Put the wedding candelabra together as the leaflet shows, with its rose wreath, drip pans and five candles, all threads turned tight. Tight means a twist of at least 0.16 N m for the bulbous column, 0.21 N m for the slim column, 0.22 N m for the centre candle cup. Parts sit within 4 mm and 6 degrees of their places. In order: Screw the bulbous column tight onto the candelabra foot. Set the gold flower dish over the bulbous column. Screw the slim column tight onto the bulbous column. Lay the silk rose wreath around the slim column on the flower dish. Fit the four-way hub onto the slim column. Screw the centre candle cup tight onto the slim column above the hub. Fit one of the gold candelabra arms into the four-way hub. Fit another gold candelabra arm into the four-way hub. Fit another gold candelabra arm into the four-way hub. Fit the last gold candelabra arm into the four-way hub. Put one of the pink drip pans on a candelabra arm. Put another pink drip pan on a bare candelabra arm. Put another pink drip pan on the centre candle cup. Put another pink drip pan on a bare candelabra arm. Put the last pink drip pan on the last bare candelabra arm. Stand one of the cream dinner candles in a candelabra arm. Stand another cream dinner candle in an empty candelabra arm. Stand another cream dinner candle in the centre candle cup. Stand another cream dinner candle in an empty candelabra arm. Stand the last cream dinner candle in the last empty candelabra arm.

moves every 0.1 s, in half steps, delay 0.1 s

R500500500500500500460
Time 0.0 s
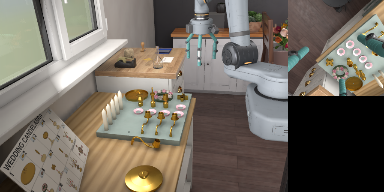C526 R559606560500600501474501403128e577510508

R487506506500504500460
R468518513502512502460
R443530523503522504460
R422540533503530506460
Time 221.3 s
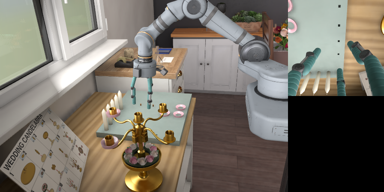C526 R489642527492600499546503411078e543536514

R557560590501504494500
R557560590501502494500
R555560593501502496500
R555558591503502495500
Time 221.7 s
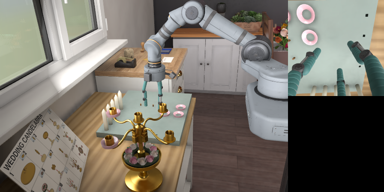C526 R502656547496600499545500410078e546543527

R551556581503502495500e518544550
R541550566501502496500e515546544
R525544543
R511536519502502500500
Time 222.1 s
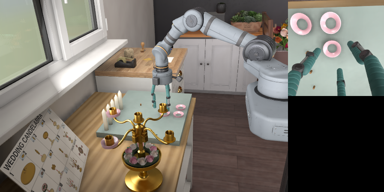C526 R512667563500600499543499410078e549553538

R503520504
hold
hold
R500514500500500500489
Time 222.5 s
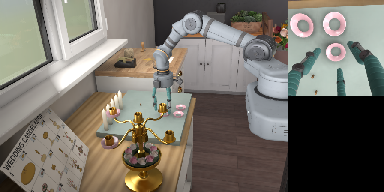C526 R513671565500600500543500410078e549557540

R498528500
R498528500
R500522500
R500512500
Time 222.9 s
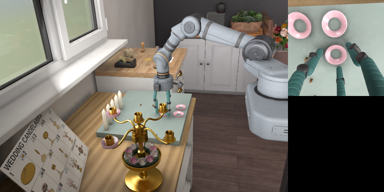C526 R513676565500600500543500410067e547560541

hold
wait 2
R500500500500500500479
hold
hold
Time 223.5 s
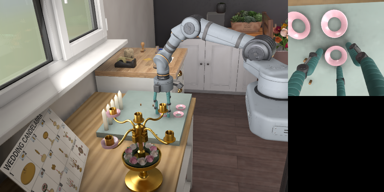C526 R513677565500600500543500410066e547561541

hold
hold
hold
R500496500
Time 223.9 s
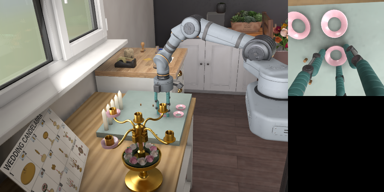C526 R513677565500600500543500410053e547561541

R500476500
R499452494502500500504
R494436464
R485432431
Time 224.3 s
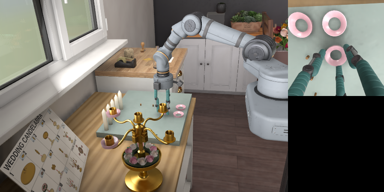C526 R513672564499600500543501410052e548557540

R480436410
R476438400
R476440397
R476440397e500458435
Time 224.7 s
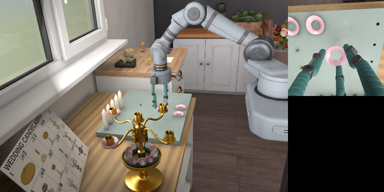C526 R509658547499600501543502410052e548543528

R478440398
R478438398
R476438397
R474440397
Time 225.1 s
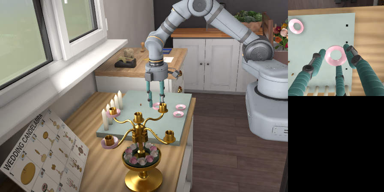C526 R503644524499600501543501409052e549533513

R474442397
R476440399
R476440399
R476440399
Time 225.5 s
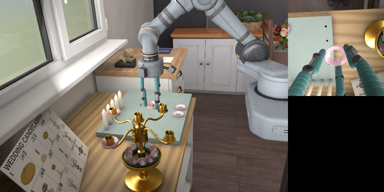C526 R498631502499600501542501409052e549526500

R476440399
R474440399
R474440399500498498500e484500450
R476440399
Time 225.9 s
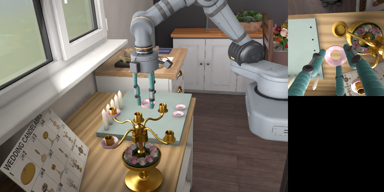C526 R492617479499600500542501409052e547522489

R476442399
R475446403
R479468420
R485494442
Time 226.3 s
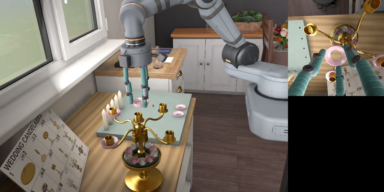C526 R487604457500600500543500410052e542523477

R491518471
R497528492
R500520502
hold
